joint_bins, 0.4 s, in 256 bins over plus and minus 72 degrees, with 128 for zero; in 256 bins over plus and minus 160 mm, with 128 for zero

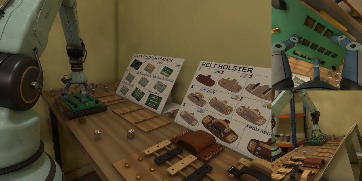R joints -55 29 107 -11 39 -27, 257 396 47, 0 1 -100, 0 100 1, 94, tips 0 -56 146, 47 27 146, -48 27 146. Torso joints 259. Base. Camera -19 -447 337, 59 76 -27, 80 -60 3

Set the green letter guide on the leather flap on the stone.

128 123 128 129 133 125 170 128 133 128 129 128 128 131 126 128 128 128 128 128
